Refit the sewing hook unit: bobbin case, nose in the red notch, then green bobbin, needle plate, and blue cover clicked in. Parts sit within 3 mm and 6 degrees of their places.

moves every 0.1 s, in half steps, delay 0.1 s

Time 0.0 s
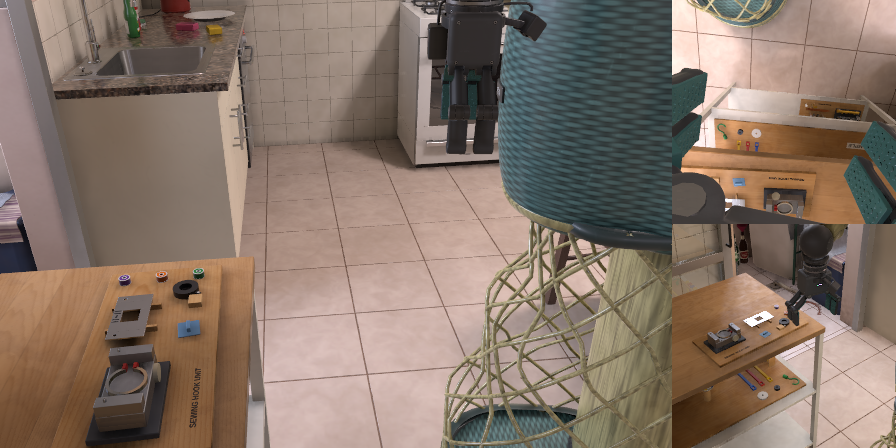C528 R537563431500600500489500401112e493485541

hold
B500500506
B500500521
R501500499 B500500538
B500500546
R501500496 B500500543
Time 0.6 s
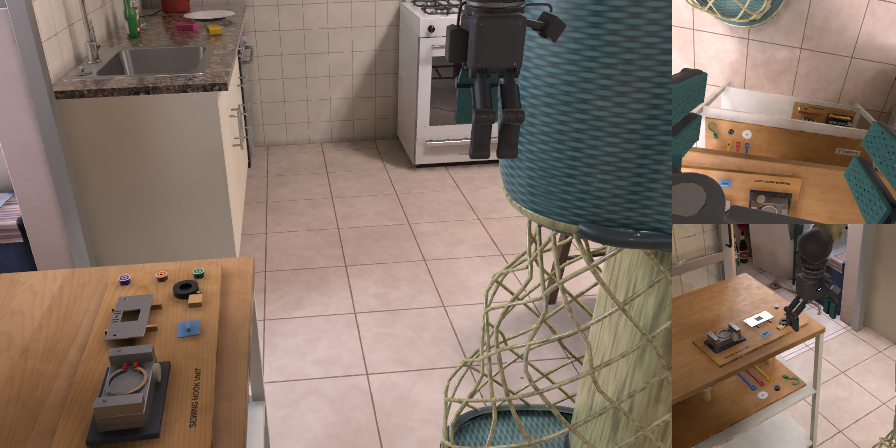C528 R541563426501600500495500400112e491485533

B500500530
hold
R499500504
hold
hold
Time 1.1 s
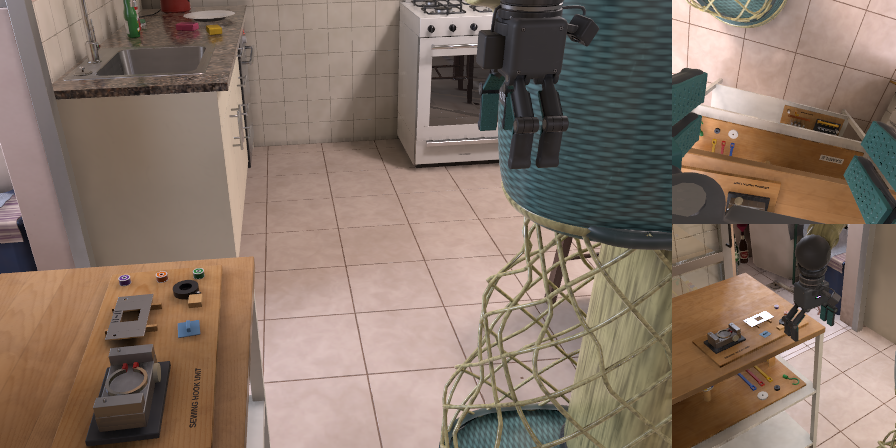C528 R549563419500600500504500400112e489484522

hold
hold
hold
R483504509500500503500
R462512516500500506500
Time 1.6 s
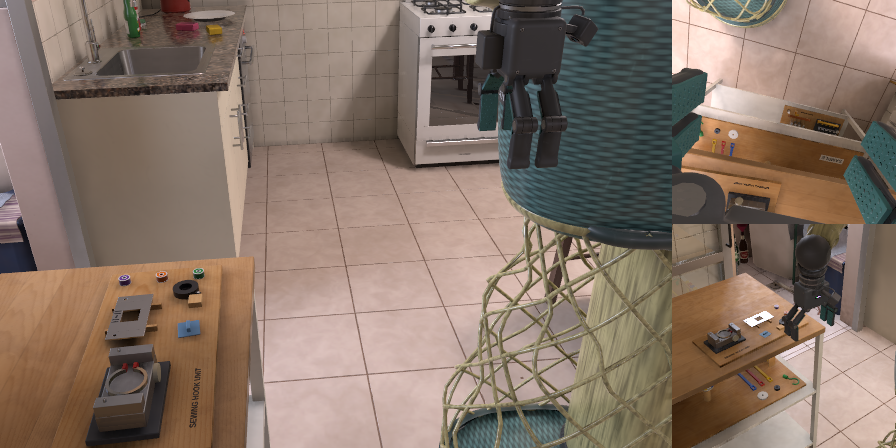C528 R548563419500600500504500400112e489485522

R440520528499500507500
R420524537499500507460
R409526543500500508460
R406528543500500508460
R406530543500500508466
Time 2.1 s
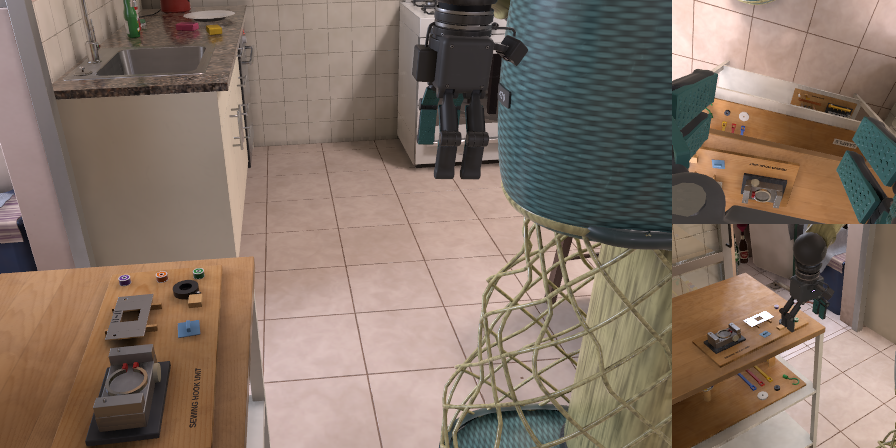C528 R528569428494600499504500400091e484487534

R406530543502500510500
R406528543502500510500
R406528543500500508500
R406528543499500510500
R408528544500500511500
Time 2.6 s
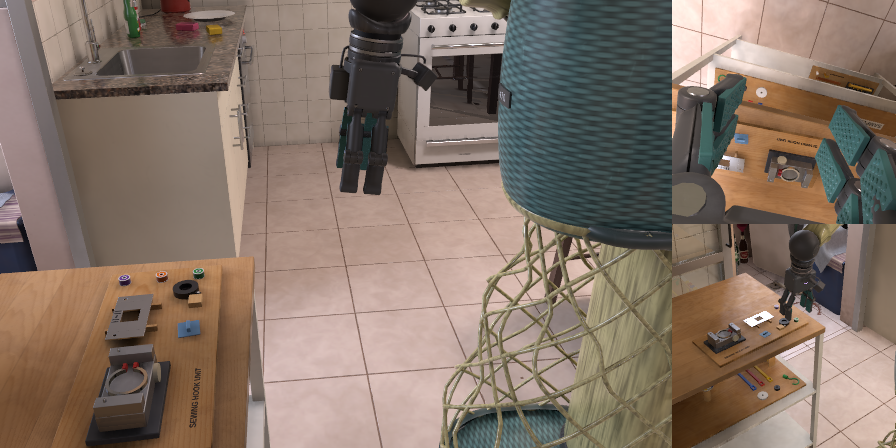C528 R502577440486599499504500400069e480491552

R408528544502500510500
R408530542500500508500
R405530542499500510500
R406528543499500510500
R406528543502502510500e494524544
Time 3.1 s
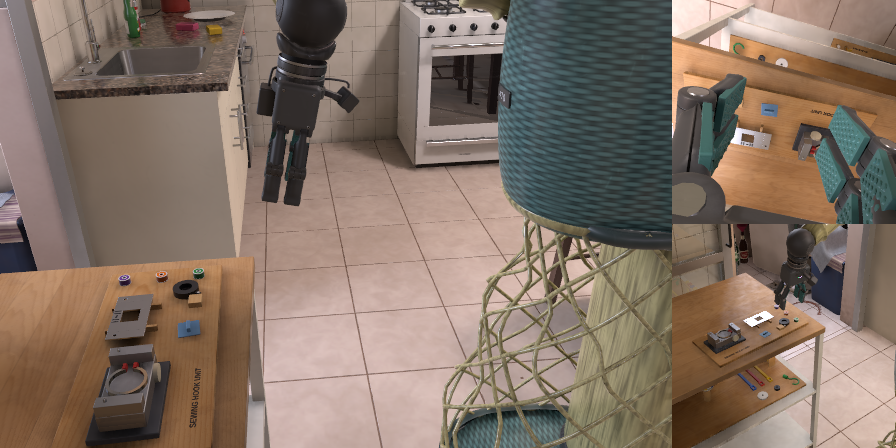C528 R476586451478597499504500400069e478496566

R408528542502502510500
R408530542500500508500
R406532543499500510500
R410538541499500510500
R414548537499500510500
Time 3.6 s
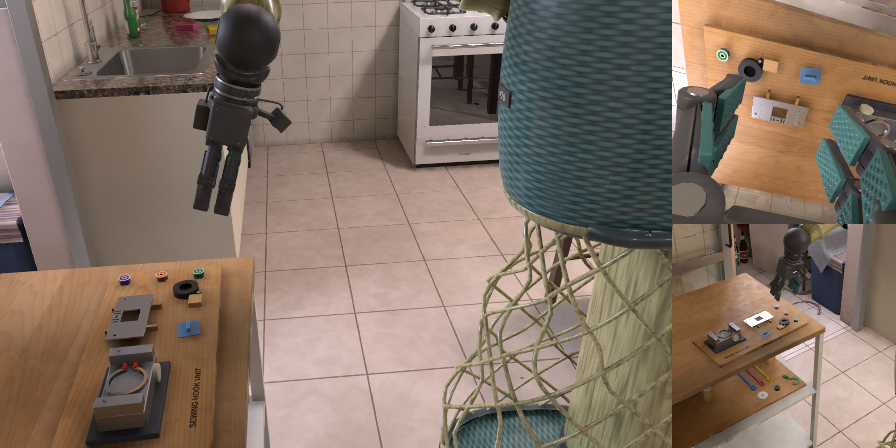C528 R450594463470595499504500400069e477502577

R420558534500500511500e492540520
R426566534502500510500
R436570530500500508500
R445568522499500510500
R461554515500500508500
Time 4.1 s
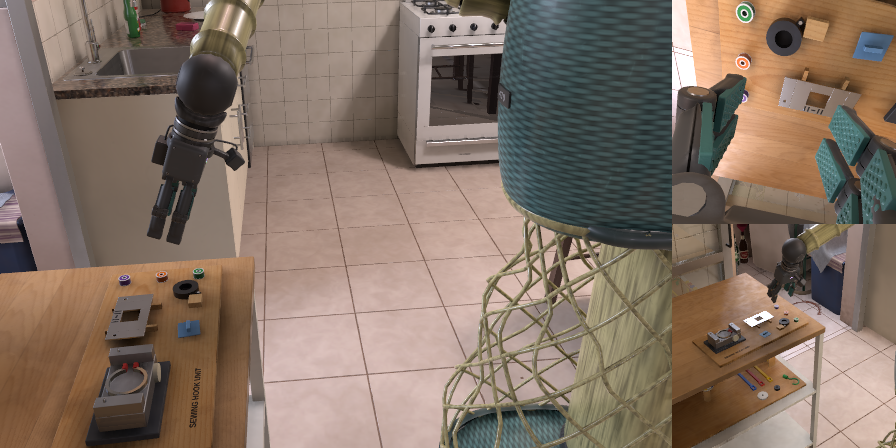C528 R431610472464593499504500400069e475513583

R476532508500500506500
R492514503
hold
R501500499499500501500
hold
